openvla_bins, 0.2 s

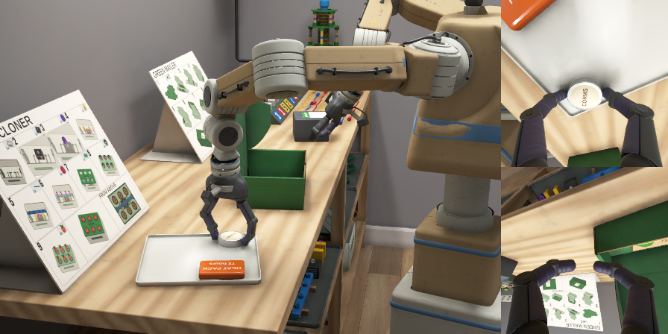R 178 -74 1936, -46 71 53, -55 25 -80, 24, tips 0 -20 130, 0 20 130. L -43 146 1523, 5 92 39, -90 -13 42, 53, tips 0 36 146, 0 -34 147. Base. Camera 1409, 0 -96 -29

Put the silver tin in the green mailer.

128 128 128 128 128 128 48 128 128 128 128 128 128 128 128 128 128 128 128 75 128 124 127 128 133 127 128 128 128
